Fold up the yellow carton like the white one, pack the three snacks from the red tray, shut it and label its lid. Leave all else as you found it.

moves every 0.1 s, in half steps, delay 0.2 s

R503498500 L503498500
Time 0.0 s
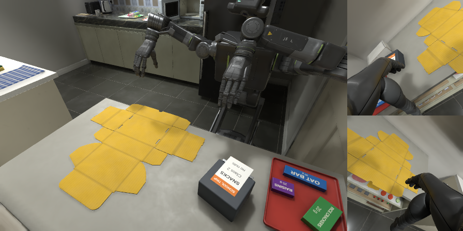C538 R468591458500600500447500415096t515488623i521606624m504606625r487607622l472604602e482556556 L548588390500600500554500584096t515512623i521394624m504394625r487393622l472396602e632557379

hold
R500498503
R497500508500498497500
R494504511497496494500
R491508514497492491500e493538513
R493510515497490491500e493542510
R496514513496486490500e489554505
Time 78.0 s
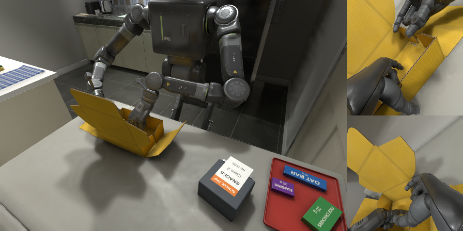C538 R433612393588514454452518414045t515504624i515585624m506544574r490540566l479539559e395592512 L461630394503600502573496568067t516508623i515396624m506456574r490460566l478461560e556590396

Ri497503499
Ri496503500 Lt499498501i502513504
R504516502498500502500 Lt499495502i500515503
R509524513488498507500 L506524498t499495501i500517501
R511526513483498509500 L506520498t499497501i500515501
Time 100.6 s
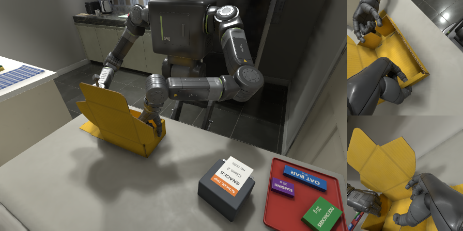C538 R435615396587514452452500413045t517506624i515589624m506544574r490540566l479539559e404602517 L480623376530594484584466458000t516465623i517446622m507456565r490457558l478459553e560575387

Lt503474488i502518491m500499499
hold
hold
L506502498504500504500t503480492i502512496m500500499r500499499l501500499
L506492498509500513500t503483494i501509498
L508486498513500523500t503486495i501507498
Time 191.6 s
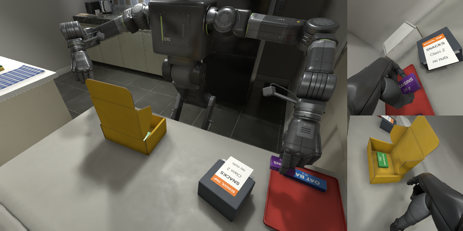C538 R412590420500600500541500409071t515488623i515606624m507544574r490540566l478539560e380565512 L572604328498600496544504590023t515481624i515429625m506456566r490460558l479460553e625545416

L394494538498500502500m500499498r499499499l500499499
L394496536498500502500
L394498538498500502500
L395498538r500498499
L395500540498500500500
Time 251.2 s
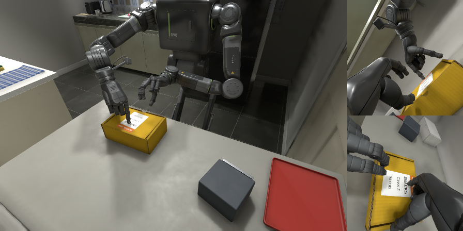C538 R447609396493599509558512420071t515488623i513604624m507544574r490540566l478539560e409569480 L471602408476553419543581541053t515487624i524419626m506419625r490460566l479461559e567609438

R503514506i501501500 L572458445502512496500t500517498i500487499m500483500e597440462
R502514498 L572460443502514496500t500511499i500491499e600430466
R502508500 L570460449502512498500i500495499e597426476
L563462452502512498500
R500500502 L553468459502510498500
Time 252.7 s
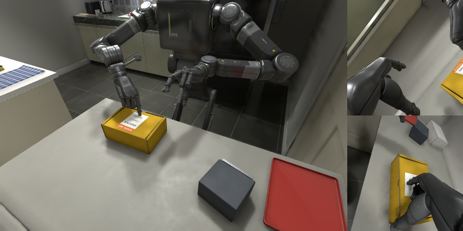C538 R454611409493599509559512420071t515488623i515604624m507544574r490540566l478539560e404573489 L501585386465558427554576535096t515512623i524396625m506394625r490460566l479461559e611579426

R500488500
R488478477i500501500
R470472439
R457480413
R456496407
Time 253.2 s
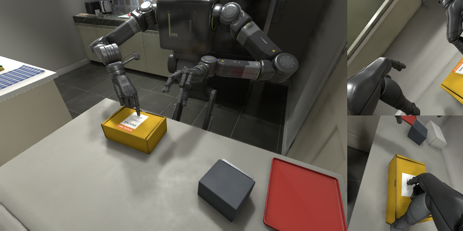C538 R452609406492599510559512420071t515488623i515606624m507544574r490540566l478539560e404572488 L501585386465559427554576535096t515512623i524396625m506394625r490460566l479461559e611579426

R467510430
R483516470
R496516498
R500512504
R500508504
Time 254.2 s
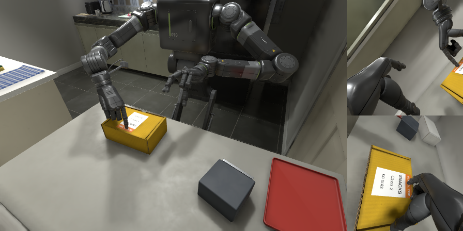C538 R444610389493599509559512420072t515488623i515606623m507544574r490540566l478539560e412569476 L501585386465559427554576535096t515512623i524396625m506394625r490460566l479461559e611579426

R492442519
R476436538
R456444554
R443458566
R436468572
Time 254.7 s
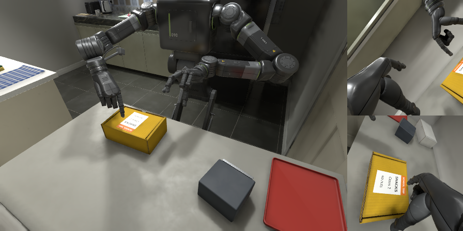C538 R441597394492599510559512420071t515488623i515606623m507544574r490540566l478539560e408563478 L501585386465559427554576535096t515512623i524396625m506394625r490460566l479461559e611579426

R434470573
R436472572
R441474566
R450476557
R463480544
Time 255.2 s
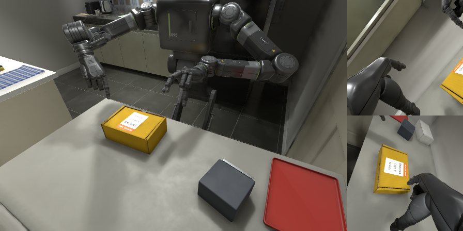C538 R424589412492599509559512420071t515488623i515605623m507544574r490540566l478539560e395561495 L501585386465559427554576535096t515512623i524396625m506394625r490460566l479461559e611579426

R479488528
hold
R500498502
hold
hold
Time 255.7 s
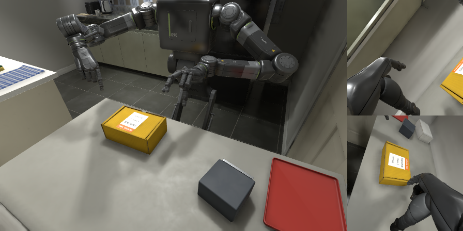C538 R417586420492599510559512420071t515488623i515605623m507544574r490540566l478539560e391560504 L500585386465559427554576535096t515512623i524396625m506394625r490460566l479461559e611579426

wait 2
L500498504
L499498506
hold
L502498502
hold
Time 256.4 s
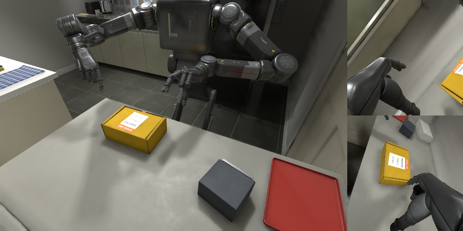C538 R417586420492599510559513420071t515488623i515605623m507544574r490540566l478539560e391560504 L500585386465559427554576535096t515512623i524396625m506394625r490460566l479461559e610580426

hold
hold
hold
hold
hold
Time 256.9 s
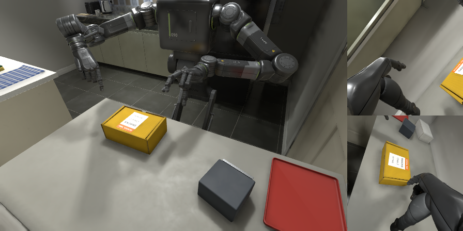C538 R417586420492599510559513420071t515488623i515605623m507544574r490540566l478539560e391560504 L500585386465559427554576535096t515512623i524396625m506394625r490460566l479461559e610579426

hold
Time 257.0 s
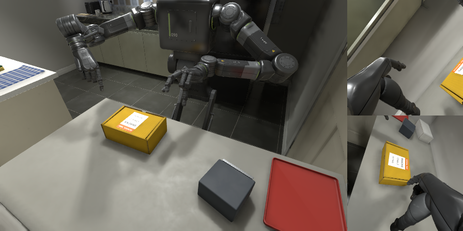C538 R417586420492599510559513420071t515488623i515605623m507544574r490540566l478539560e391560504 L500585386465559427554576535096t515512623i524396625m506394625r490460566l479461559e610579426

hold
hold
hold
hold
hold
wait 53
done
